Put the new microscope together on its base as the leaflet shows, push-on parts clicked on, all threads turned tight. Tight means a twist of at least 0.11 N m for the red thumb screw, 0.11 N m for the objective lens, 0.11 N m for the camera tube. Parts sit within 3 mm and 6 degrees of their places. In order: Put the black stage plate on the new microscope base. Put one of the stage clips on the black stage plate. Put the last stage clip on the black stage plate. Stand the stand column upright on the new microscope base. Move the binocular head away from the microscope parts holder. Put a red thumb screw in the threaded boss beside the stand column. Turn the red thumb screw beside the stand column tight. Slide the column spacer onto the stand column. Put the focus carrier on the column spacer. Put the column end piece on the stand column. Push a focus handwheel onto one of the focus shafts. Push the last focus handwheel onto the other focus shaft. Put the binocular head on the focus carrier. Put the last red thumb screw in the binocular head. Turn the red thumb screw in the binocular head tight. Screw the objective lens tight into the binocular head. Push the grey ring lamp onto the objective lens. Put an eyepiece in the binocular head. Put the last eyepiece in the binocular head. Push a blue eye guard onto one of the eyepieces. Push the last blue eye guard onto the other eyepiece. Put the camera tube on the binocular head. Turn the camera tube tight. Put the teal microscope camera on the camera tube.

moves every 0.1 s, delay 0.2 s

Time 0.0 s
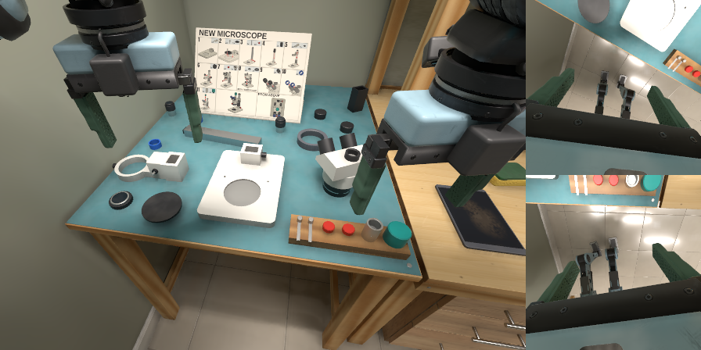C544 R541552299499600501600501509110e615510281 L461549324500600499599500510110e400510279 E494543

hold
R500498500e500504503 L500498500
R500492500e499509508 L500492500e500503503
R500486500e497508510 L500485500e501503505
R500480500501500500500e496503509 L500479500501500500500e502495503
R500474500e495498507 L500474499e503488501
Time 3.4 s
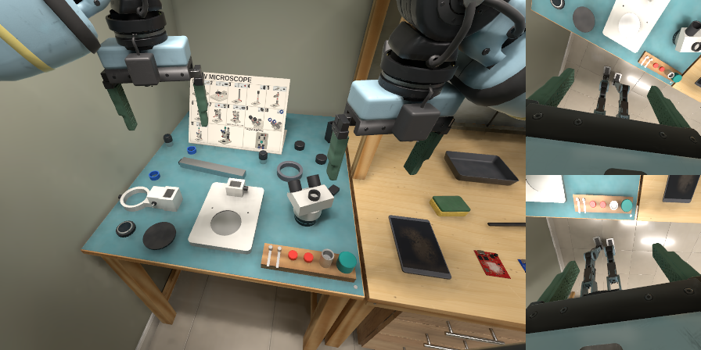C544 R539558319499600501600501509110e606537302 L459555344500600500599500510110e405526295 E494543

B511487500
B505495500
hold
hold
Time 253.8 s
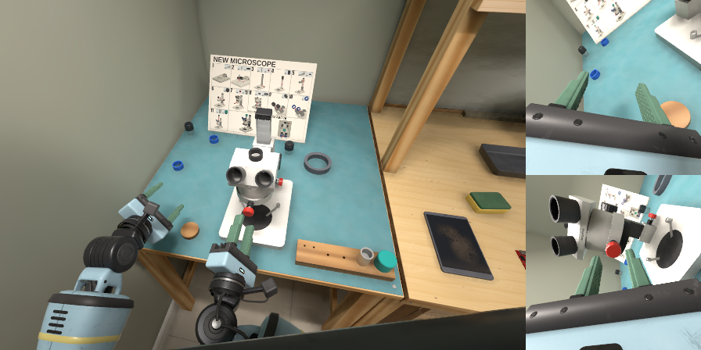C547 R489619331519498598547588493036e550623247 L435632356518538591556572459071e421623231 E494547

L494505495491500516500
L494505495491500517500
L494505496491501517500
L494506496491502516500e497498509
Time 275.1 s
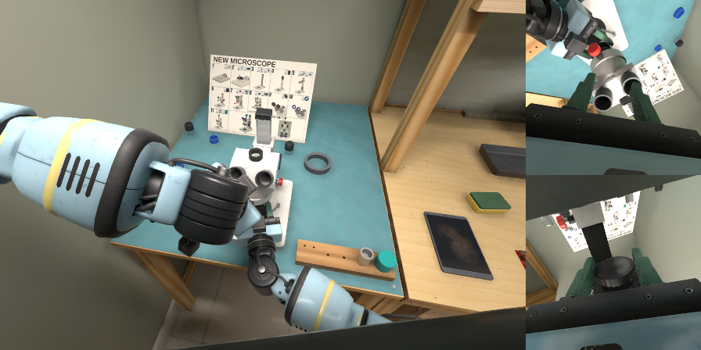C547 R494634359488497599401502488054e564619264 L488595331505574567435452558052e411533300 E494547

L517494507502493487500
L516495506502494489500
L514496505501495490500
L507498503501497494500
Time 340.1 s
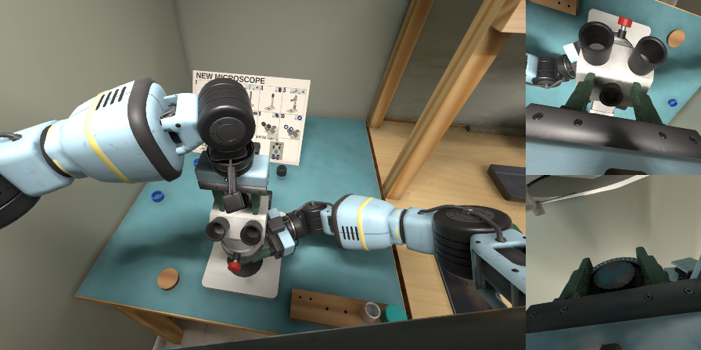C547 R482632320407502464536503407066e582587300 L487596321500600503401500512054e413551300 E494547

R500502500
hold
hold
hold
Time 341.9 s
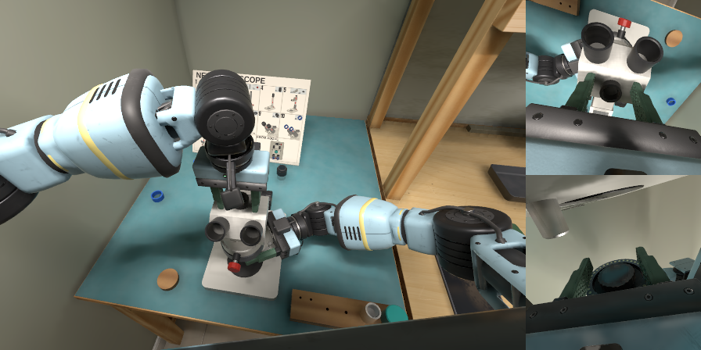C547 R491634324407502464536503407066e585586299 L486588323499600506400499509054e413547301 E494547

R533501518509503499500e517489500 L482483528507492501500e492485498
R526500517513504498500e517488500 L481487530508491501500e492487497
R520500516516504497500e516489499 L480489534509490501500
R516499516518503497500 L480492542509490501500
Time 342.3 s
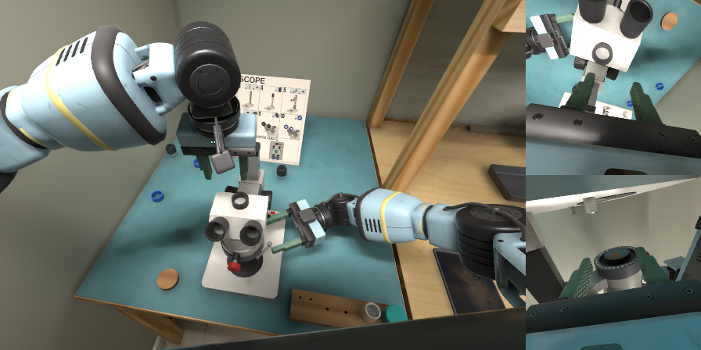C547 R506634331405508469532513406066e593582299 L478580335496599516400497496054e409540300 E494547

R515499515518503497500 L480495547509490500500
R513497514517502496500 L483497543509491500500
R512496513517501496500 L486498535507493500500
R511495512517500496500 L489499526506495500500
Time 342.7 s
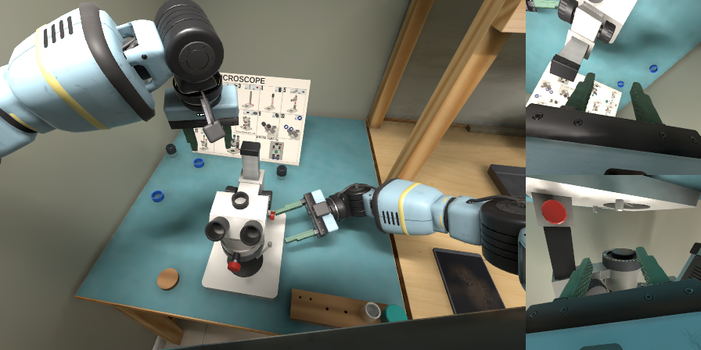C547 R512633337405519476529534411066e599577298 L471578352493596527402498482054e409539299 E494547

R511495511517499496500 L491500519505496500500
R509494510518498495500 L495500511
R508493509518497495500 L498500504501499500500
R507491509517497495500 L500500500
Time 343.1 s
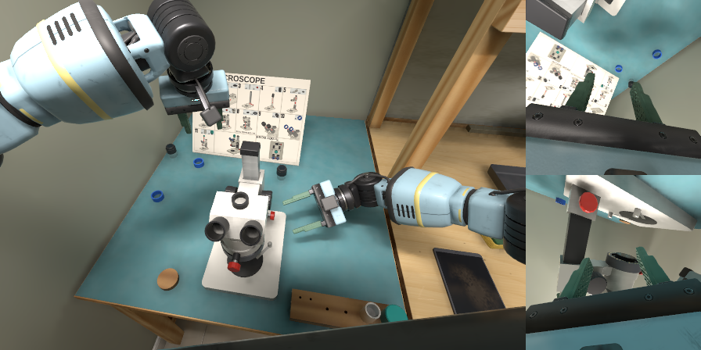C547 R517631342407531482533554423066e604573298 L466577362491594533403499475054e410539300 E494547

R506491508517496495500e508483502
R505492507517496495500
R504492508517496494500
R504491508517496494500
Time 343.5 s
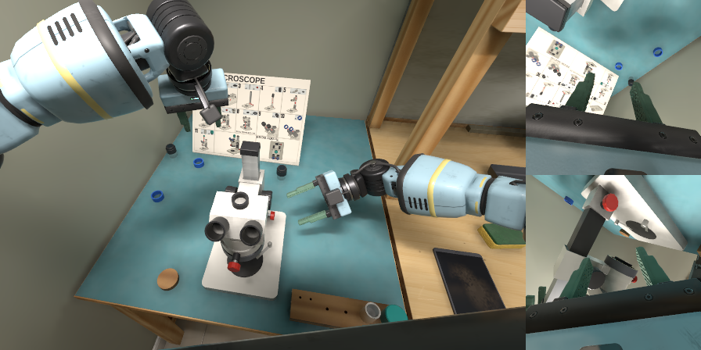C547 R520627346410542486542569441066e608566298 L466577363491594534403499474054e409539300 E494547

R504491509517496494500
R503493509517497494500
R502494510517498494500e506493497
R502494511517498493500
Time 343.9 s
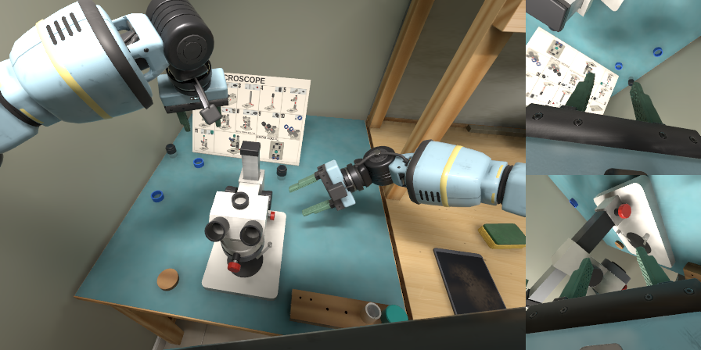C547 R521623349415553494551578463066e610560298 L466577363491594534403500474054e409539300 E494547

R502494512517499492500
R502495512517499492500
R501495512517500492500
R501496513516500491500
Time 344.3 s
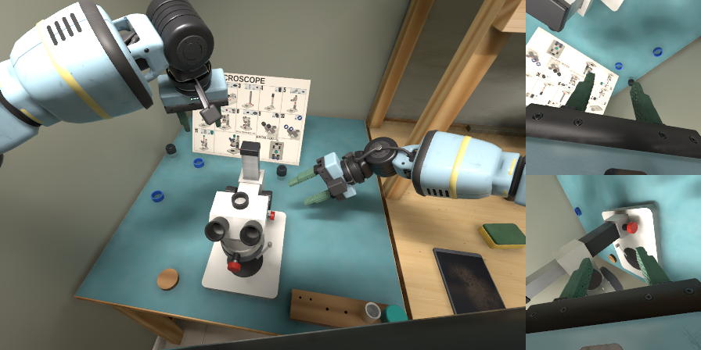C547 R522620354422562507561578485066e612556298 L466577363491594534403499474054e409539300 E494547

R501497513516501490500
R500498515515501490500
R499500516515501489500
R499503516514501488500
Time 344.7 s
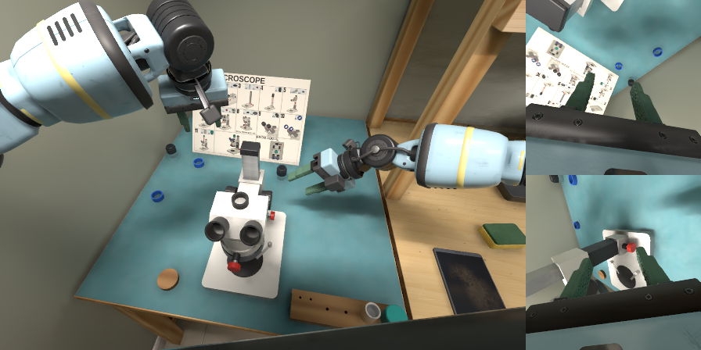C547 R523619360431569524571570504066e610547300 L466577363491594534403499474054e409539300 E494547

R499503516513500489500e473467515
R500505516510500490500e472473513
R500506514508500491500e477485511
R499506513507499492500e489502506
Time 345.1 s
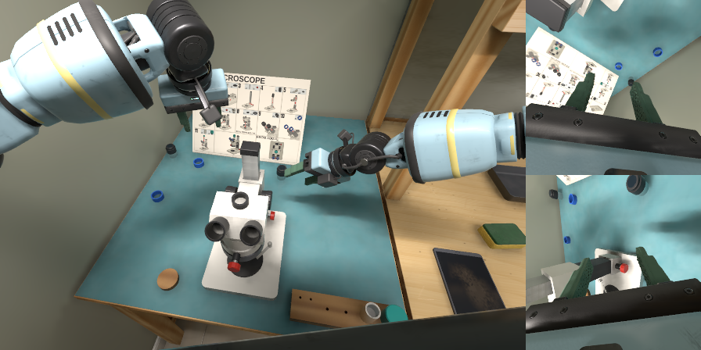C547 R522620367443573538581556516066e600534307 L466577363491594534403499474054e410539300 E494547

R499508518508499490500e497520503
R498512524510499487500e493527504
R497518526511498486500e482524508
R496520528511497485500e475521510
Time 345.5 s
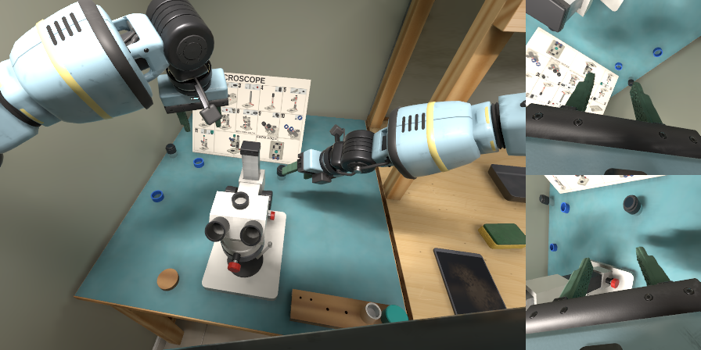C547 R521624376455576548589537524066e595539309 L466577363491594534403499474054e409539300 E494547

R495523530510497484500e471524510
R495527531508497484500e466527509
R496524528507497486500e468526505
R496517521505497490500e475521502
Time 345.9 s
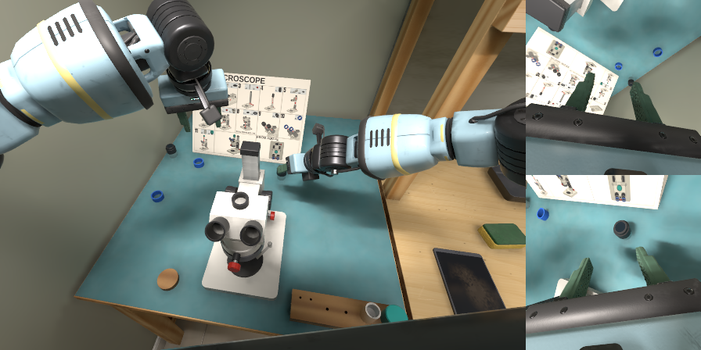C547 R520632387469577556594515532066e582549313 L466577362491594534403499474054e409539300 E494547

R498511513503498494500e483513501
R499506505
hold
hold
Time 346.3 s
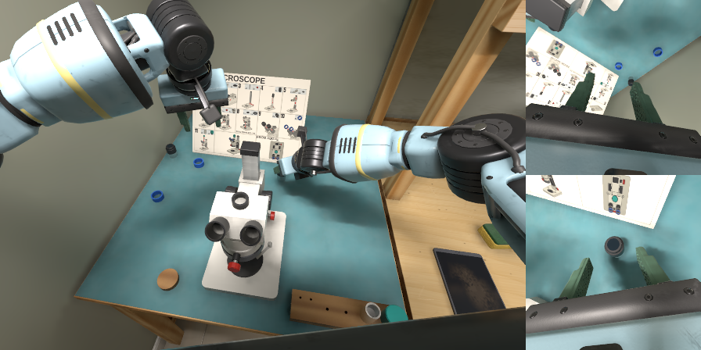C547 R519639395477577560593500536066e574555314 L466577363491594534403499474054e410539300 E494547

hold
hold
hold
L500499500
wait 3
